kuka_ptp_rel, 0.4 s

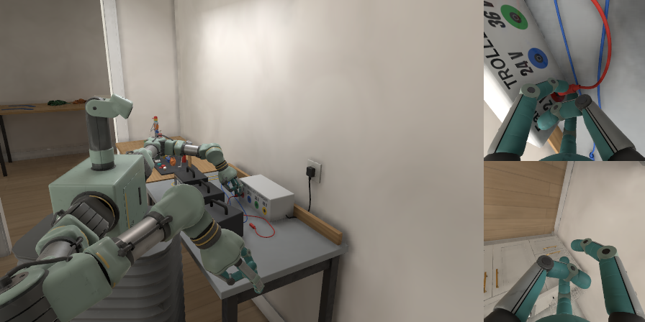R joints 133 75 -112 131 -120 88 -158, 448 -329 216, 56 10 -82, 81 14 57, 31, tips 0 29 102, 19 10 146, -18 10 147. L joints 115 97 -119 112 -121 68 -154, 427 528 46, 50 -2 -86, -78 -44 -44, 19, tips 0 -28 100, 10 4 141, -12 8 140. Torso joints 259. Base. Camera 415 -907 685, 2 95 -31, 100 -1 1

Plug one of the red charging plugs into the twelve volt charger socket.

R: PTP_REL {A1 0.05, A2 0.06, A3 0.02, A4 0.07, A5 -0.01, A6 0.06, A7 0.00}
R: GRIP(31.1)
L: PTP_REL {A1 -0.34, A2 0.08, A3 -0.17, A4 0.53, A5 -0.40, A6 -0.46, A7 0.78}
L: GRIP(16.6)
